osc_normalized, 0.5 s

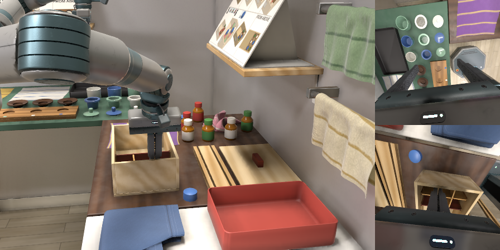R 566 -191 70, 0 25 -97, -100 0 0, 3. L 371 481 272, 0 0 -100, 0 -100 0, 128. Base. Camera 476 -1122 532, 18 92 -35, 98 -19 0

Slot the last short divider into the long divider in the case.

[0.000, 0.000, -0.078, 0.000, 0.000, 0.000, 1.00, 0.000, 0.000, 0.000, 0.000, 0.000, 0.000, -1.00, 0.000, 0.000, 0.000]
